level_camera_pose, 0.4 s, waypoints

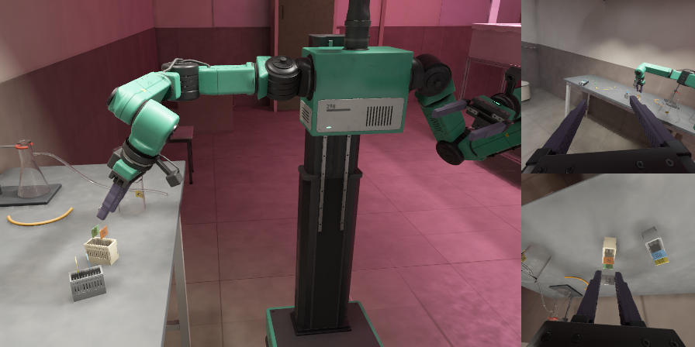R -314 384 767, -55 83 13, -23 0 -97, 24. L 395 218 820, -85 7 -53, -52 -30 80, 80. Camera 510, 0 37 93, 100 0 0
R422596442445583513477500403024 L599554455415507447448470580080

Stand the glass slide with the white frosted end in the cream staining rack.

R421598442445583513477500403022
